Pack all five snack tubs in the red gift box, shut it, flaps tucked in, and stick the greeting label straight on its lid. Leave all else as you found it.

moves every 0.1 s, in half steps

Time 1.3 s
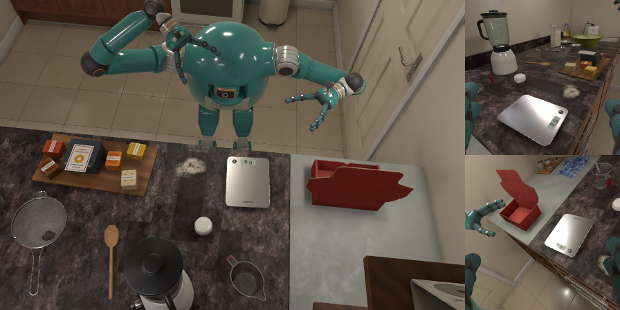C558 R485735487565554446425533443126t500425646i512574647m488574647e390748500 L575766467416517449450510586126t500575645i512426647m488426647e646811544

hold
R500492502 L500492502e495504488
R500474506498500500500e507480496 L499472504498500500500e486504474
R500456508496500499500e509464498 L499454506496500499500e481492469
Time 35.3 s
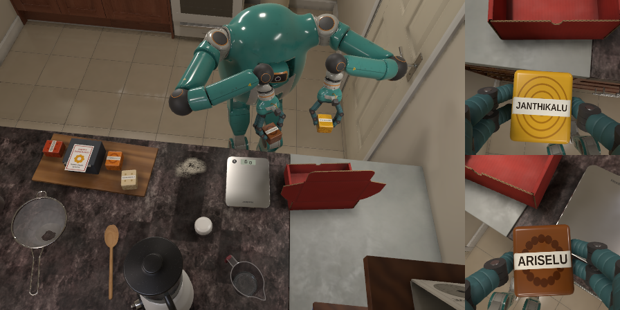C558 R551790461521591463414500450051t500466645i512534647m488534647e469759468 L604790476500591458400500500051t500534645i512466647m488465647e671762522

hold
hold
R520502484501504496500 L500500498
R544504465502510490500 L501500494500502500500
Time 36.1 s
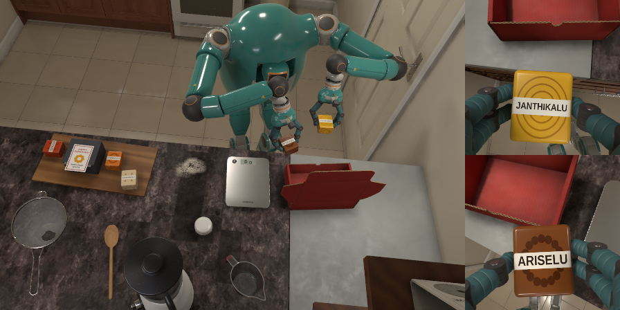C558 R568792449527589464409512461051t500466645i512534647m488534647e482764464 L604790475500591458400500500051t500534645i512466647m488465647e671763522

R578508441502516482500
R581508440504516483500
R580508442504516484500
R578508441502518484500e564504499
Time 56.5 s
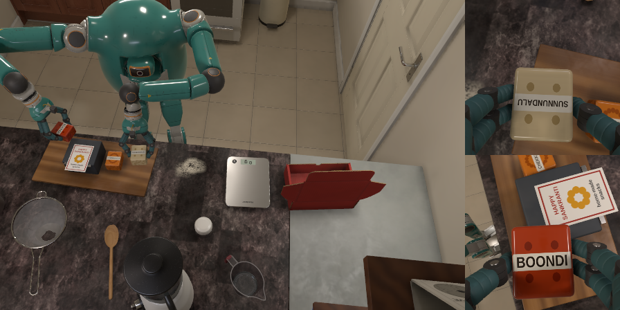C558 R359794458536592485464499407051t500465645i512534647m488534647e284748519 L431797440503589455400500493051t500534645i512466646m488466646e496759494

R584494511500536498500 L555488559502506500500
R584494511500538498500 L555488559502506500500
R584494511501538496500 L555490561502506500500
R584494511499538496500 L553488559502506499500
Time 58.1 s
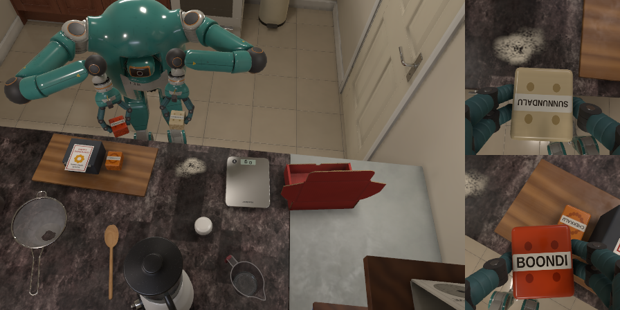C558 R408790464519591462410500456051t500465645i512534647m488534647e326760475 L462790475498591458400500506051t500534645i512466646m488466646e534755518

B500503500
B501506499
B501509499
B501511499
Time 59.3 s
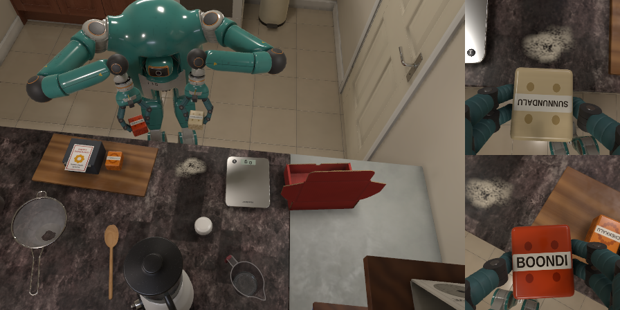C558 R427790465518591462410500457051t500465645i512534647m488534647e344760478 L481790475497591458400500508051t500534645i512466646m488466646e552755517

B503529497
B504530497
B504532497
B504533497
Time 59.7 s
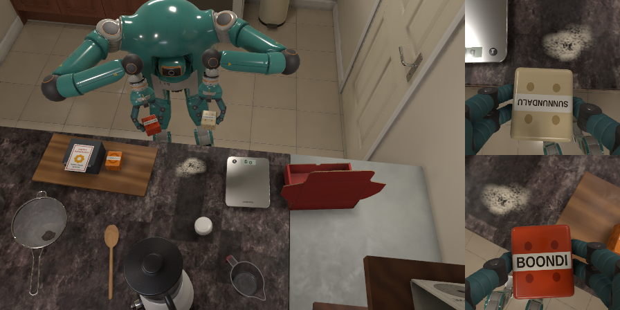C558 R440790466518591462409500458051t500465645i512534647m488534647e357760479 L494790476497591458400500509051t500534645i512466646m488466646e565755517

B504535497
B504536497
B504536497
B504537496
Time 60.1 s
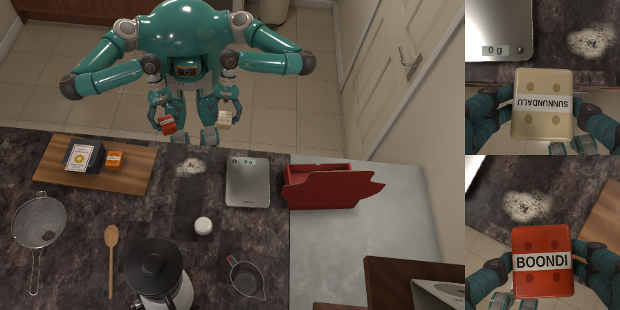C558 R455790467517591461409500459051t500465645i512534647m488534647e372760481 L509790476496591458400500510051t500534645i512466646m488466646e580755517

B504538496
B504539496
B505539496
B505539496
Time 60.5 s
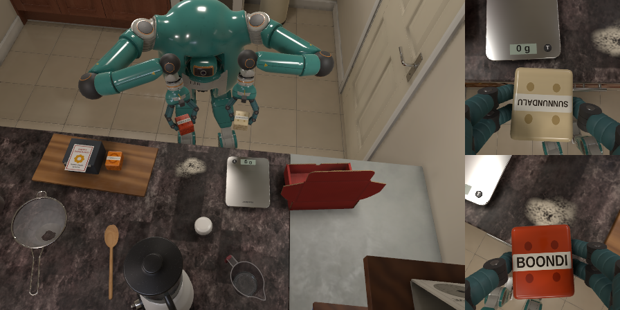C558 R471790468517591461408500460051t500465645i512534647m488534647e388760483 L525790476496591458401500511051t500534645i512466646m488466646e597755516

B505540497
B504540497
B504539496
B505539496
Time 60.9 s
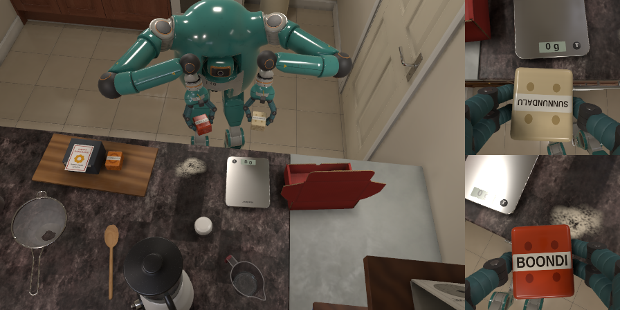C558 R487790469516591461408500461051t500465645i512534647m488534647e404760484 L542790476495591458401500512051t500534645i512466646m488466646e614755515

B505538496
B504538496
B504537496
B504537497
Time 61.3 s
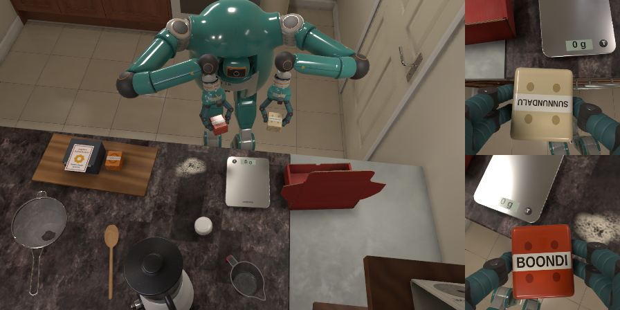C558 R503790469516591461408500462051t500465645i512534647m488534647e420760486 L558790476495591458401500513051t500534645i512466646m488466646e630755514

B504536497
B504534497
B504532497
B504532497
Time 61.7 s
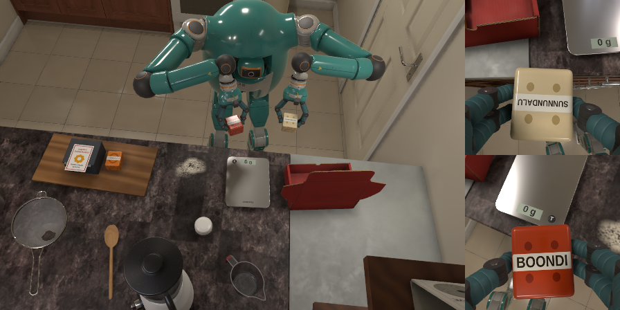C558 R517790469516591461407500463051t500465645i512534647m488534647e435760487 L572790476494591458401500514051t500534645i512466646m488466646e645755513

B503531497
B503529497
B503527497
B503525498
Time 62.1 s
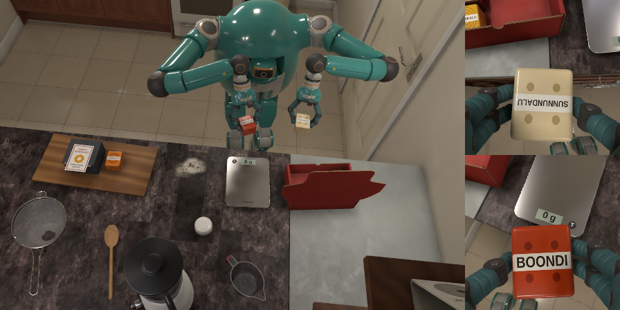C558 R529790470515591460407500464051t500465645i512534647m488534647e447760488 L584790475494591458401500515051t500534645i512466646m488466646e658755512

B503523498
B503521498
B502519498
B502517498
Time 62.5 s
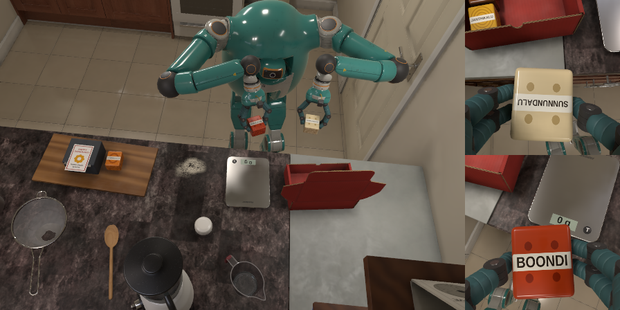C558 R537790469515591460407500464051t500465645i512534647m488534647e456760488 L592790475494591458401500516051t500534645i512466646m488466646e667755511

B502515498
B501513499
B501510499
B501508499
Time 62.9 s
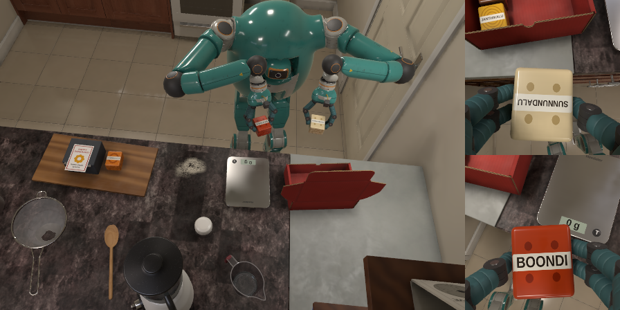C558 R542790470515591460407500464051t500465645i512534647m488534647e462760488 L597790475493591458401500516051t500534645i512466646m488466646e672755511

B501506500
hold
hold
hold
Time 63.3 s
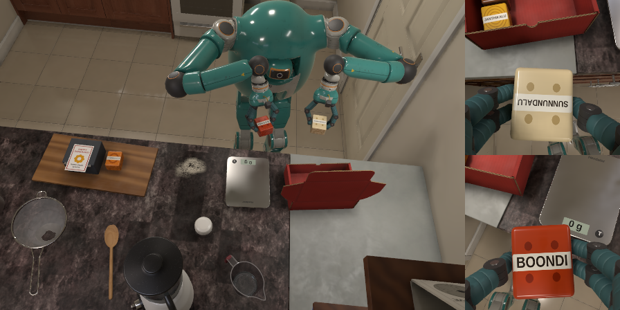C558 R543790469515591460407500464051t500465645i512534647m488534647e463760488 L598790475493591458401500516051t500534645i512466646m488466646e674755511

hold
hold
R498500501 L498504477501498504500
R493500504500502500500 L490506450500494510500
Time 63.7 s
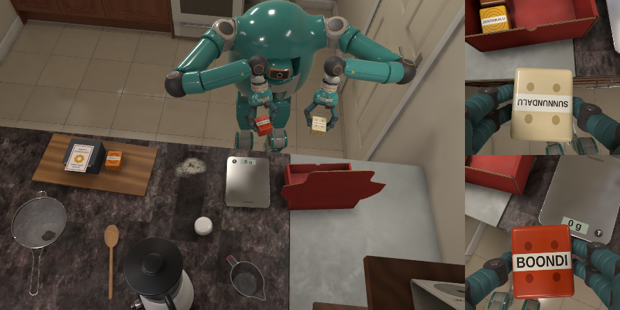C558 R543790470515591460406500465051t500465645i512534647m488534647e463760488 L598791471492591458401498515051t500534645i512466646m488466646e674755510

L485510428501492515500
L484510414500492518500
L484512407499492520500
L482512407497490520500
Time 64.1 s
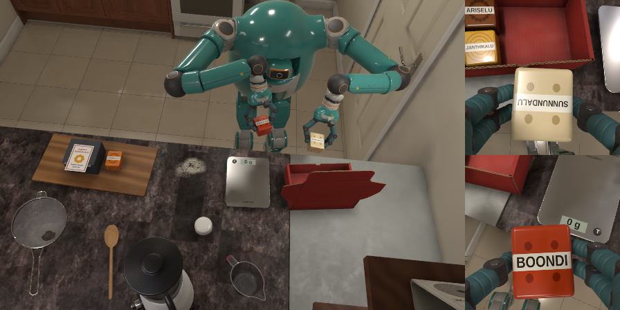C558 R542790470515591460406500465051t500465645i512534647m488534647e463760489 L594793452482589458402484508051t500534645i512466646m488466646e670761507

L481512409498490518500
L481512409500490518500e470518478
L482510407499490520500e468516480
L482510407497490520500e462518478
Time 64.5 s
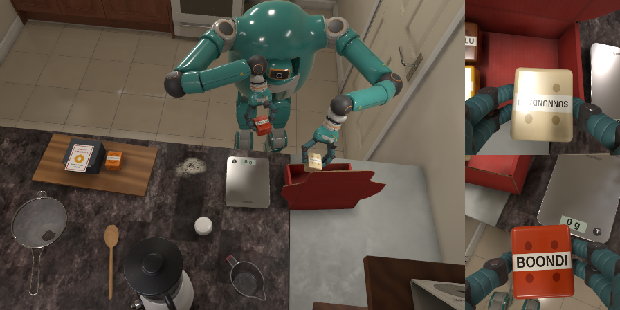C558 R542790470515591460406500465051t500465645i512534647m488534647e463760489 L590796432473586456405470501051t500534645i512466646m488466646e663766502

L481510409498490518500e458518477
L480512413498490518500e454518476
L484508424498492516500e458514479
L488504441497494512500e465506485
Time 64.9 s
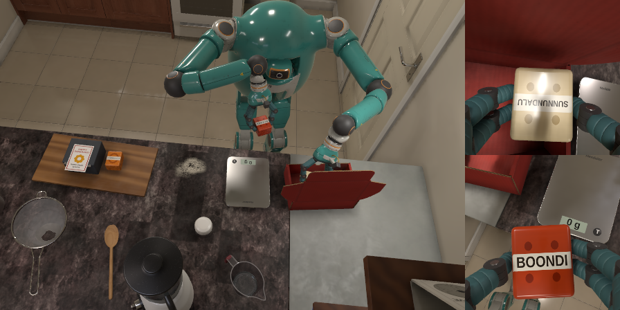C558 R542790470515591460406500465051t500465645i512534647m488534647e463760489 L586798413465582454409458495051t500534645i512466646m488466646e653769497

L493502469498496508500
L498498491
hold
hold
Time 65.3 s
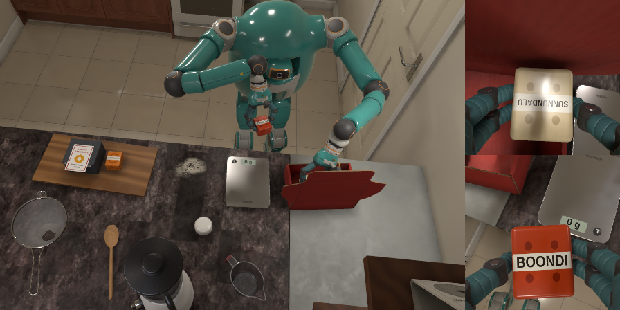C558 R542790470515591460406500465051t500465645i512534647m488534647e463760489 L586798411464580453410456494051t500534645i512466646m488466646e651770496

L497524497500500492500
L495554497499500485500
L494574499500502490500
L498580500
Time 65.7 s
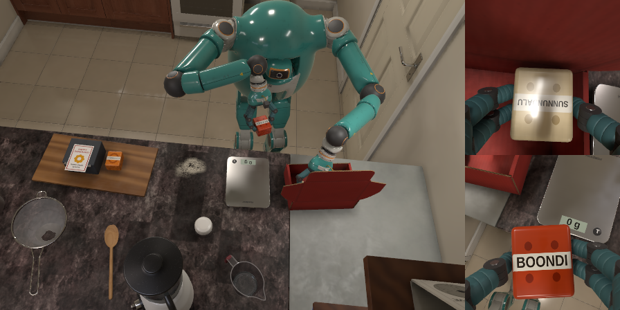C558 R542790470515591460406500465051t500465645i512534647m488534647e463760489 L585811410469583453408462494051t500534645i512466646m488466646e649773496

L500568502
L501546502t500491498i500507499m500507499
L500520500t500497500i500502500m500502500
Lt500501500i500499500m500499500
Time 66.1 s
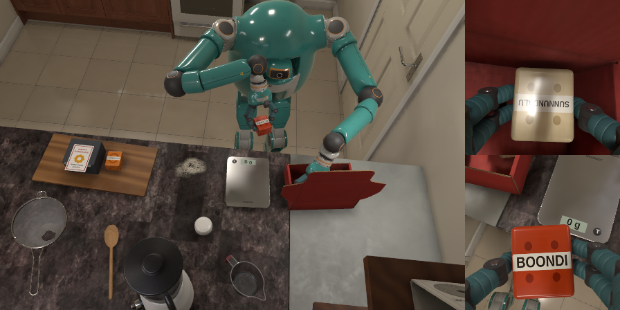C558 R542790470515591460406500465051t500465645i512534647m488534647e463759489 L585818410469583453408462495052t500536645i512466646m488466646e649779497

L500508500t500502500i500497500m500497500
Lt500502500i500496500m500496500
Lt500503500i500495500m500495500
Lt500504500i500496500m500492501
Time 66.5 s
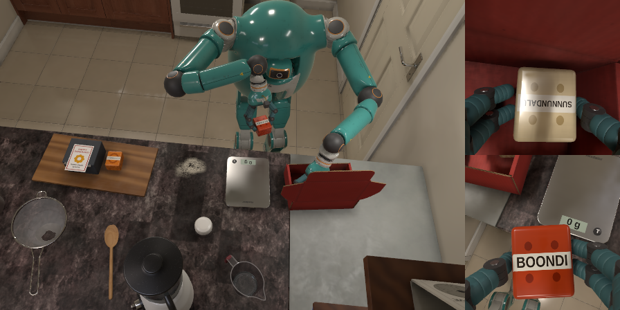C558 R542790470515591460406500465051t500465645i512534647m488534647e463760489 L585819410469583453407462495058t500539645i512462646m488466646e648779497

Lt500504500i500497500m500491501
Lm500490501
Lt500501500m500489501
L502504500t500499500m500488501
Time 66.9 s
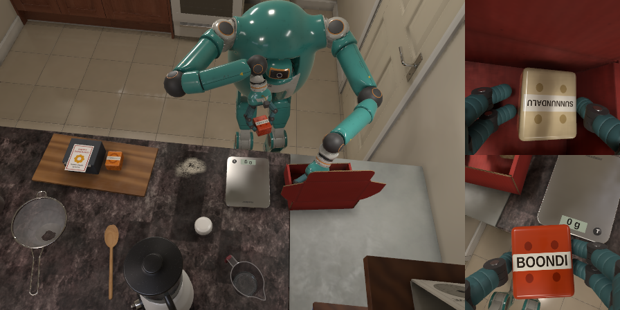C558 R542790470515591460406500465051t500465645i512534647m488534647e463760489 L585819410469583453408462495063t500542645i512460646m488464646e648779496

Lm500487501
Lm500487501
Lm500486501
Lm500486501
L504500501m500485501
L504476499
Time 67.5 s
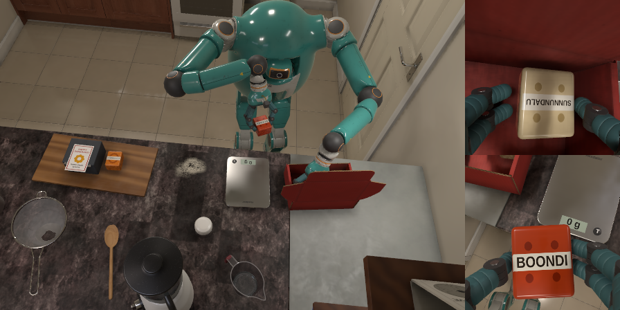C558 R542790470515591460406500465051t500465645i512534647m488534647e463760489 L585818411469583453407463495065t500541645i512460646m488458647e648779496

L504446499m500487500e503464495
L502412499m500500499
L503400505500500498500t500507500i500493500m500501499
L512416534500504494500t500510500i500490500m500499500
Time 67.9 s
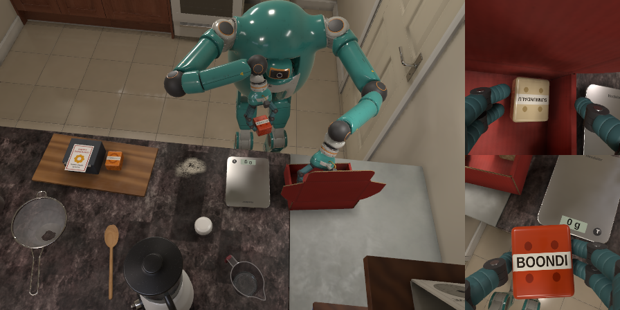C558 R542790470515591460406500465051t500465645i512534647m488534647e463759489 L585799412470583453407463495073t500545646i512457647m488452646e649770495

R503502497 L525440564500510490500m500498500
R521504481500504506500 L539464584499512487500m500499500
R542506463500508510500 L542484595499514485500e573484539
R561510447501512515500 L541494599501514486500e570482542
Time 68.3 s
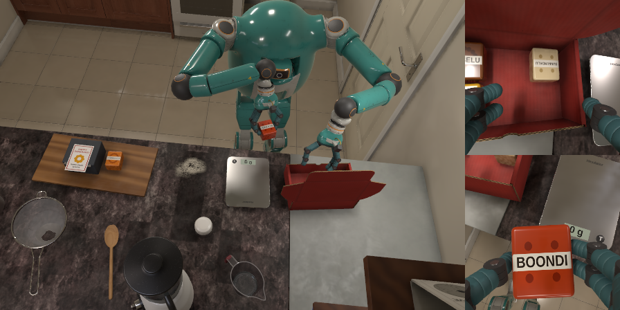C558 R548792464508591460405495469051t500465645i512534647m488534647e469759485 L594792431474585455404473504084t500551645i512451646m488450647e662765502

R572512435500514518500 L541494599501514486500
R577512430497514520500e612466472 L541492601502514484500
R577512430497516520500e612460482 L543492601502516484500
R575512430498516518500e618476490 L543492601502516484500
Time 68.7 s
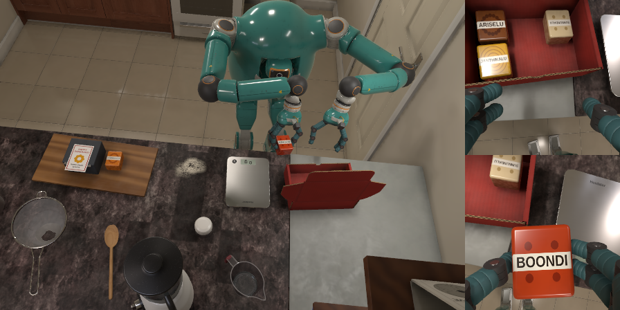C558 R564794449489591460404480481051t500465645i512534647m488534647e494754479 L603791453480588457402485515084t500551645i512450646m488450647e676761512

R575514430498514518500e622490499 L541494599501514486500
R572512435498512516500e621492509 L537492592501514486500
R569512439498512516500e623494520 L536492587501514486500
R559512447499510514500e616498529 L532494578501512488500
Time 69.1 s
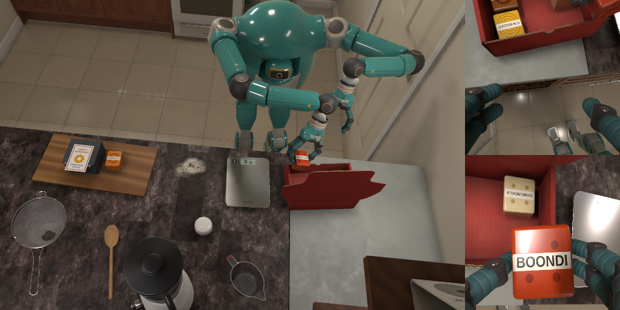C558 R579797435473588461406467490051t500465645i512534647m488534647e521752481 L611789473485590459403496525084t500551645i512450646m488450647e686756524

R550510455497510512500 L527496566500510490500
R535506465498506508500 L519496548502506492500
R516506483 L509500523
R503502495498500500500
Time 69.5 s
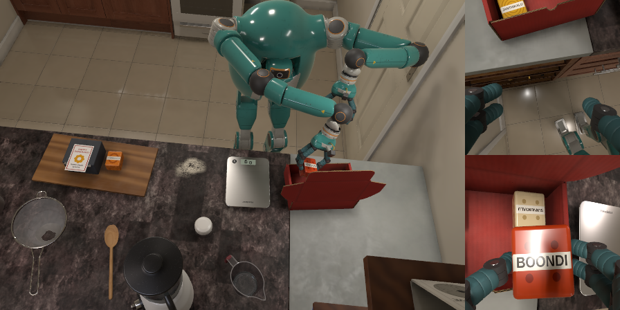C558 R585798429467586462408462494051t500465645i512534647m488534647e539752488 L614789482488591459404500528084t500551645i512450646m488450647e690752531

hold
hold
R500510498500500508500
R499524496500500516500
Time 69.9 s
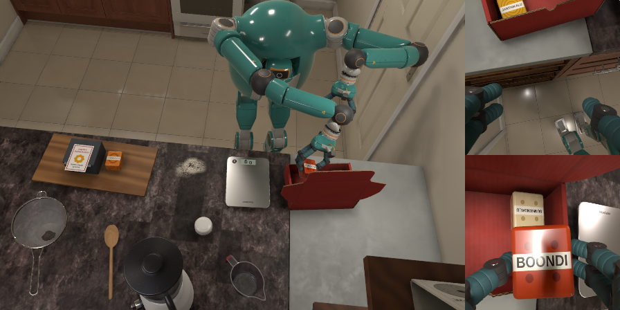C558 R585800429464585461409459495051t500465645i512534647m488534647e541753489 L614789482488591460404500528084t500551645i512450646m488450647e690752531

R500546494498498518500
R498562493498498516500 L500500500
R497570497500500510500
R498568500
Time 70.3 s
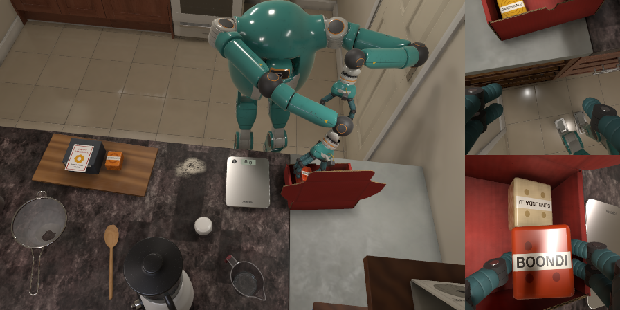C558 R584813428456580460414450495051t500465645i512534647m488534647e548761493 L614789482488591460404500528084t500551645i512450646m488450647e690752531

R500554500
R500538500t500509498i500493499m500493498
R500520500t500503500i500498500m500497500
Rt500499500i500501500m500501500
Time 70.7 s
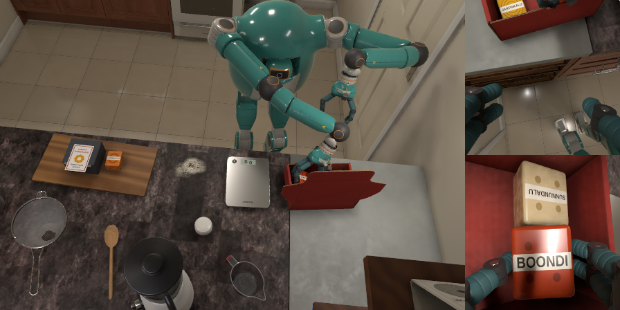C558 R584820428456580460414450495052t500465646i512535647m488534647e549766493 L614789482488591460404500528084t500551645i512450646m488450647e690752531

Rt500498500i500502500m500502500
Rt500497500i500503500m500503500
Rt500496500i500504500m500504500
Rt500495500i500504500m500504500
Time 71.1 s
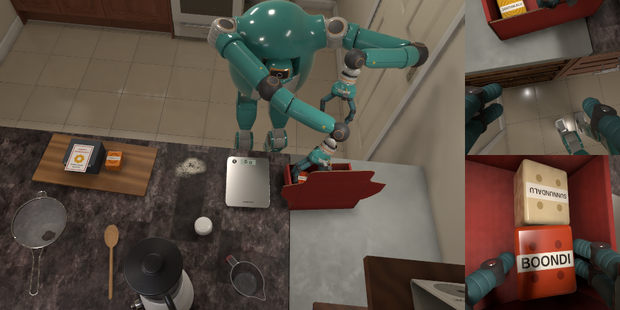C558 R584820428456580460414450495059t500462645i512539647m488538647e549766493 L614789482488591460404500528084t500551645i512450646m488450647e690752531

hold
hold
Rt500497500
Rt500497500
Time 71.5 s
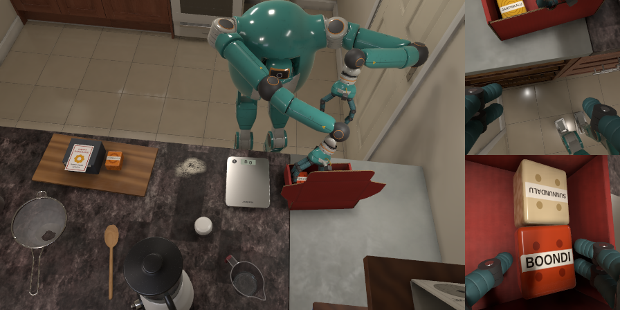C558 R584820428456581460414450495063t500460645i512541647m488540647e549766493 L614789482488591460404500528084t500551645i512450646m488450647e690752531

hold
Rt500497500
Rt500497500
hold
R502496500t500497501
R502474500
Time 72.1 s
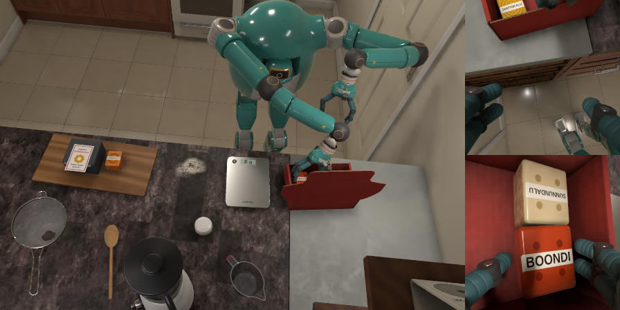C558 R584820428456581460413450494065t500458645i512541647m488540647e549766493 L614789482488591460404500528084t500551645i512450646m488450647e690752531

R500446500 L498500500
R499418498t500501500 L481500493498498500500
R498410501t500497500i500505500m500506500 L464504487500494500500
R489426512501498496500t500492499i500509500m500510500e460448478 L459504484500492500500
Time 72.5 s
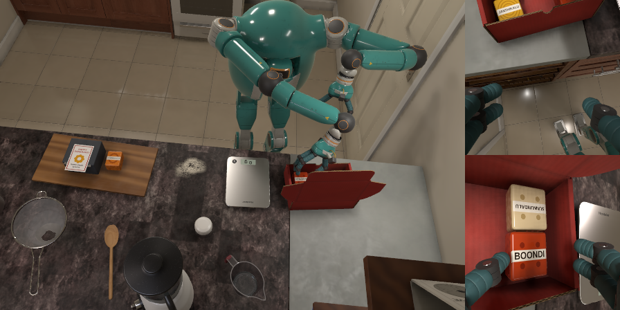C558 R585804428456580460414450495068t500456646i512541647m488541647e548757493 L610789480489591459404500526084t500551645i512450646m488450647e686753525

R479450519502496492500e425458461 L459504482500492500500
R469462525500496492500 L459504484500492500500
R465470533501494488500 L460504486500492500500
R457480541502492484500 L468502488498492500500
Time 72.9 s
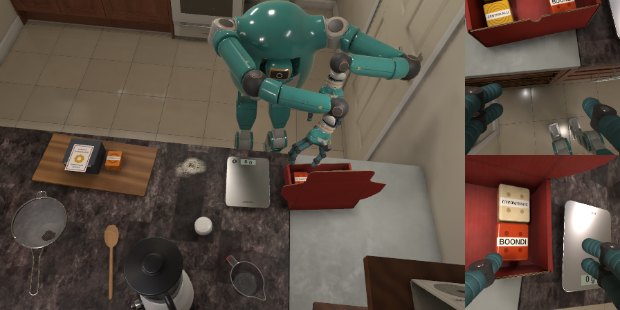C558 R579795433464583459410457491083t500449645i512549647m488550647e530750484 L602790477491591459402500520084t500551645i512450646m488450647e678755515

R451490548502490484500i500501500 L470502488498494500500
R443492556502488482500e385486482 L479502493500496500500
R432492566504486476500e370478492
R426492572504486474500e364492501 L498500500
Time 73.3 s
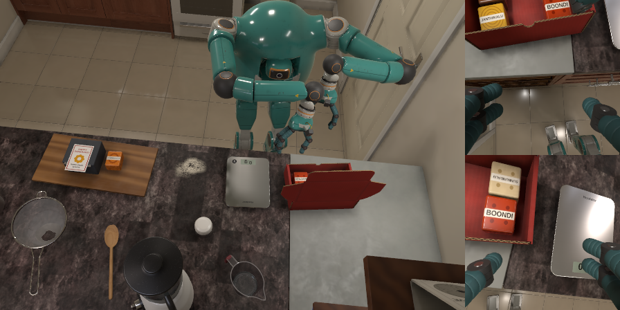C558 R566793446481588457406471482084t500449645i512550647m488550647e503748480 L597790475493591458401500517084t500551645i512450646m488450647e673755510

R426494574504486474500e368508510
R424496572504486474500e371514522
R427492570504486474500
R434494566506486477500
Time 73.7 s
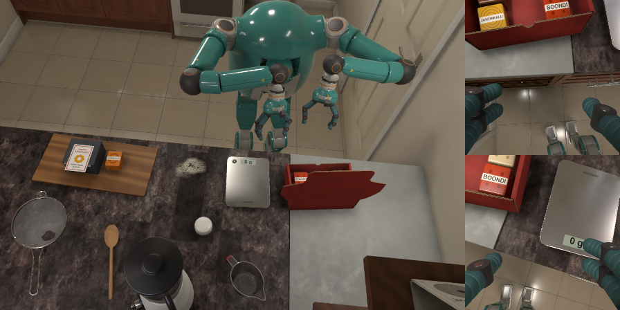C558 R550791462504591458405490471084t500449645i512550647m488550647e474750484 L597790475493591458401500517084t500551645i512450646m488450647e673755510

R445496554505490481500
R465498533503494488500
R486500513
hold
